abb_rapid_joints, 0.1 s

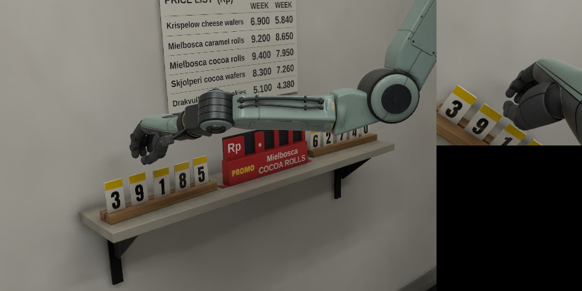R joints -55 23 72 -58 -56 66, 611 477 124, 50 4 -86, 86 8 50, 14, tips 24 67 141, 27 100 150, 5 100 150, -16 101 145. Torso joints 775. Base. Camera -389 1028 428, 77 -59 -23, -61 -79 -6
MoveAbsJ [-54.5,23.0,71.7,-58.1,-55.5,66.5], vmax, fine, tool0;
g_MoveTo 14.0;
Set_thumb [24.1,67.2,140.6];
Set_index [27.2,100.3,149.9];
Set_middle [5.2,100.4,149.8];
Set_ring [-16.1,101.2,145.4];
Set_torso [775.0];
Set_base [0.0,0.0,0.0];

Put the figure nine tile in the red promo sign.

MoveAbsJ [-54.0,25.7,68.9,-54.3,-55.8,64.1], vmax, fine, tool0;
g_MoveTo 14.1;
Set_index [27.1,99.8,149.5];
Set_middle [5.2,100.3,149.8];
Set_base [-0.2,0.0,0.0];
